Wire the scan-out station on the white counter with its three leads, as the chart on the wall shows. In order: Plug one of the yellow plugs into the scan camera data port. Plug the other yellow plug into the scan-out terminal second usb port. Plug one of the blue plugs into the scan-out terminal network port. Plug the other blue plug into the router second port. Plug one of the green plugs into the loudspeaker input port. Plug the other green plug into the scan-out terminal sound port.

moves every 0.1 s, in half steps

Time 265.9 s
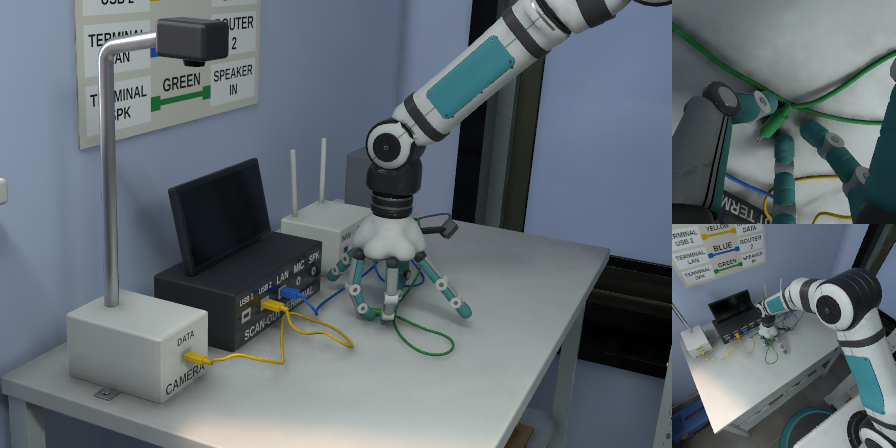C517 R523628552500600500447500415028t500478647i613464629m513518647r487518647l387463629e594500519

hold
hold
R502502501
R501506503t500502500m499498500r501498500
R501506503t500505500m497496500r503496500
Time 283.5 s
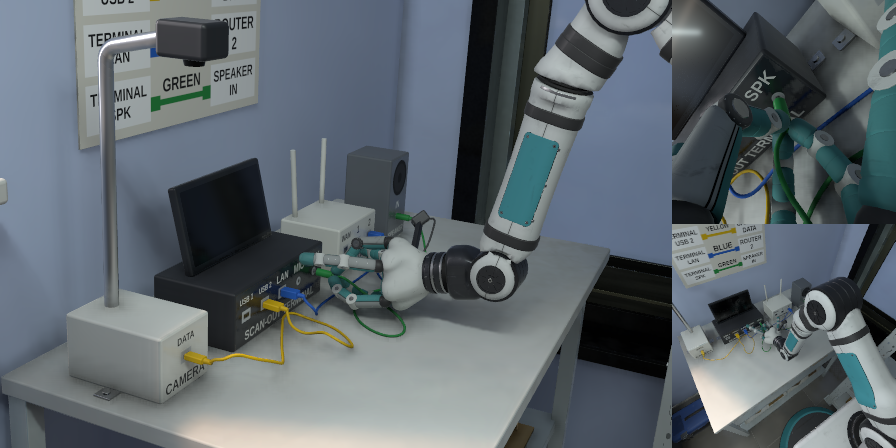C517 R505620564412523542510595469002t500494641i599468640m507508643r494508642l407470644e588509523

R493496508
R490496508l501500500
R488496509m490487489
R486496508t500514490l501500500
R483498509l502501501
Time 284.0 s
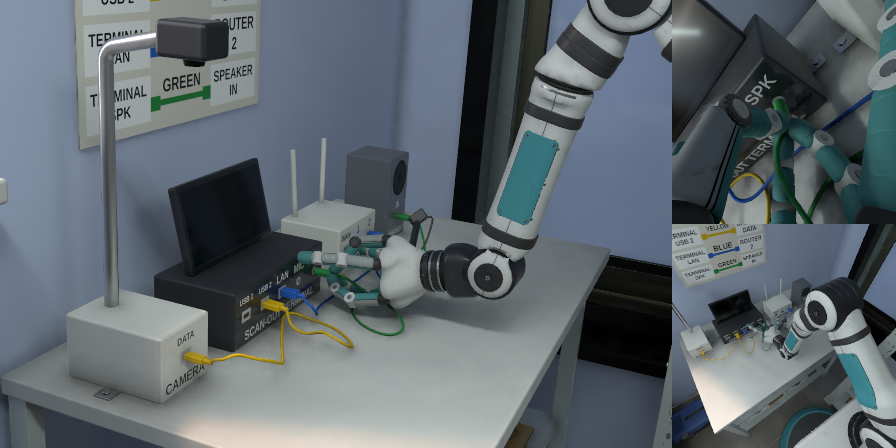C517 R504620565412523542510595469002t500494640i600467640m507508643r494508642l409471645e588509524

R480498509
hold
hold
hold
R496498502
R504498500
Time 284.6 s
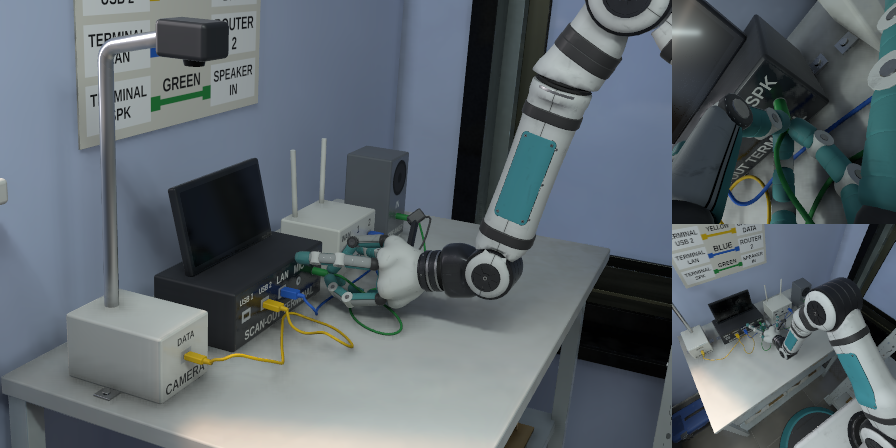C517 R503620565412523542510595469002t500494641i600467640m507508643r494508642l411471645e588509524

R504498500t500508495i503499498m494492494r506492495l494498497
R504498500t500495502i509497493m500501500r499502501l487495492
Rt500486506m505508504r495508504l478493485
Rt500485506m506509504r494510504l482494487
Rt500488504i504499496m505508503
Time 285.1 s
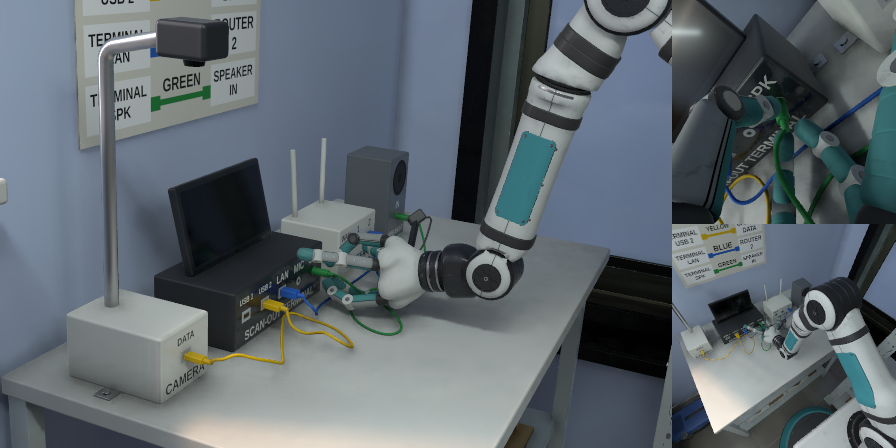C517 R504620565412523542510595469022t500480646i608465634m511515646r489515646l390464632e588509524

Rt500496501i504499496m502504501r497504501l495498496
Rr499501500
R502498501499500497500t500501500i505498495
R502496501494500487500
R503496499489500479500
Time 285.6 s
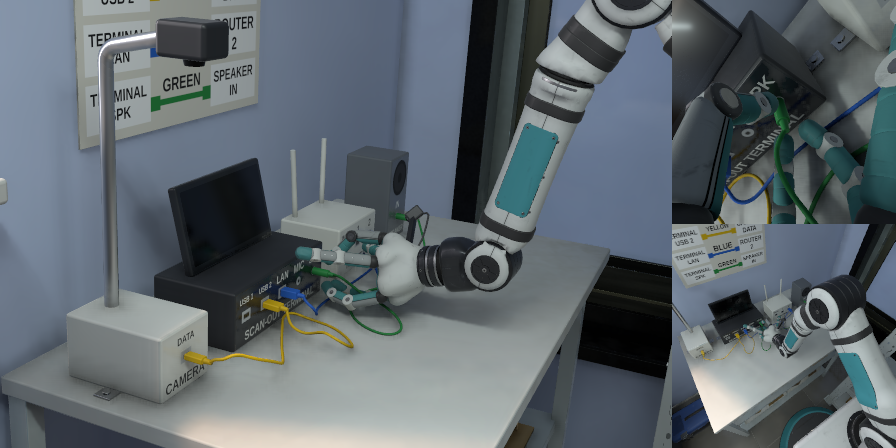C517 R504620565414530541516593467026t500479647i608465633m512517647r487517646l389464630e589507523

R503496499492500486500
R503498499i502500498
hold
hold
R508498495i503499498
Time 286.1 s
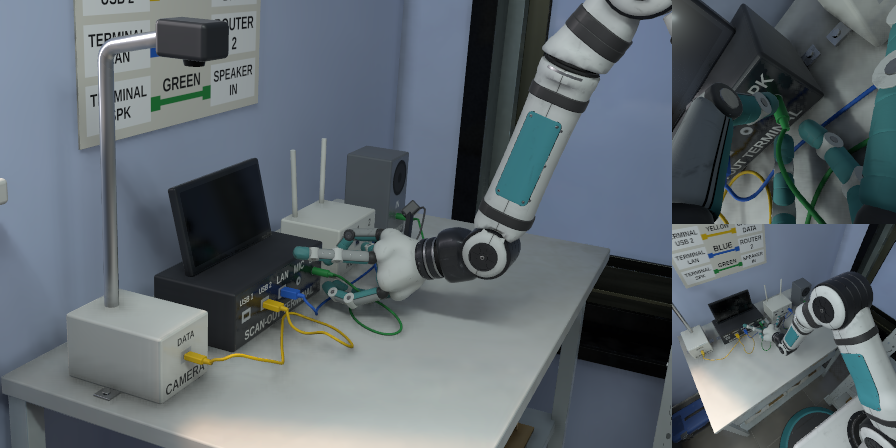C517 R504620564415535541520591464026t500479647i606466635m512517647r487517646l389464631e591504522

R512496488
R520492482i504499497
R531488476i505498496
R541478471499500497500
R549466469498500496500
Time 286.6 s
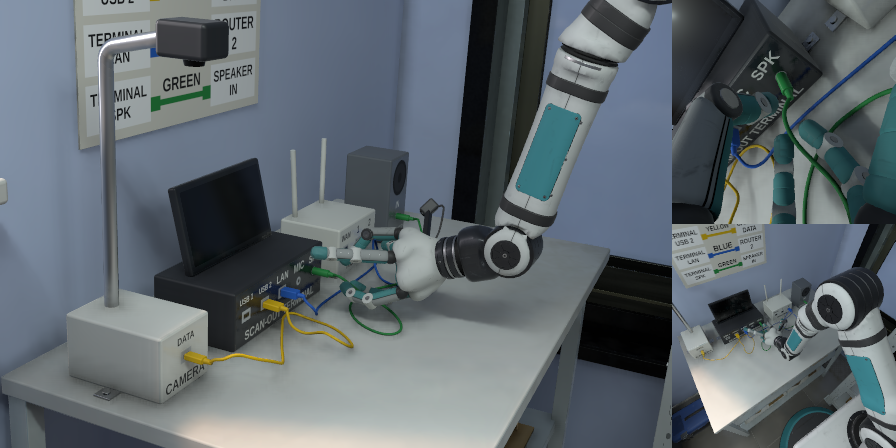C517 R511616558416536541521591464026t500479647i612464630m512517647r487517646l389464631e594499519

R552452471497500493500
R551442473496500491500
R548430475495500490500
R543422479495500490500
R534424486
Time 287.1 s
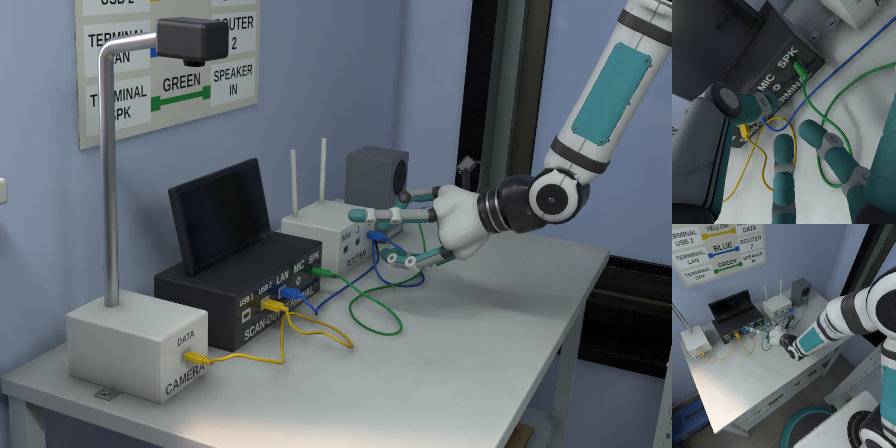C517 R524599551419544539528587460026t500479647i613463629m512517647r487517646l389464631e615482509

R527432490
R519450492
R512466496
R505484499
hold
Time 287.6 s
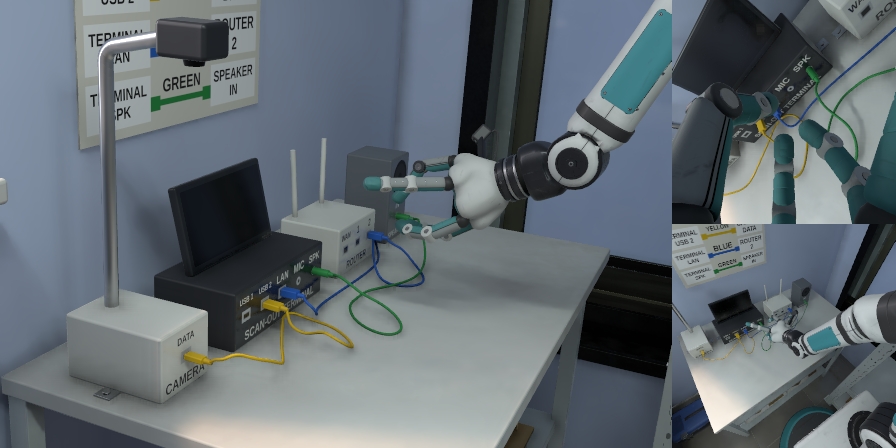C517 R528589549419544539529587460026t500479647i613463629m512517647r487517646l389464631e628475502

hold
hold
R503498502
hold
hold
R502498501
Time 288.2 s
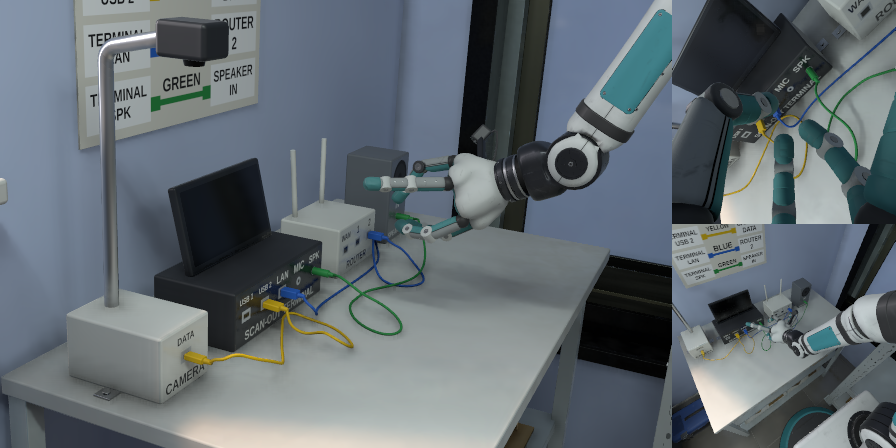C517 R528589549419544539529587460026t500479647i613463629m512517647r487517646l389464631e628475502

hold
hold
hold
hold
hold
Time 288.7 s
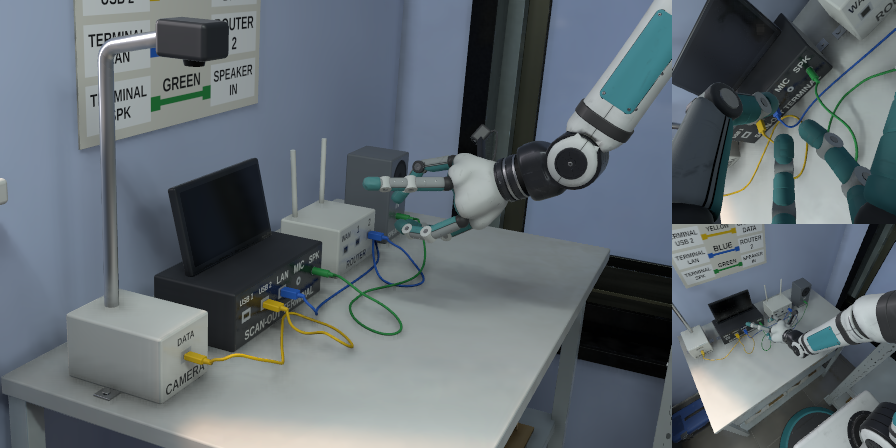C517 R527589549419544539529587460026t500479647i613463629m512517647r487517646l389464631e628475502

done
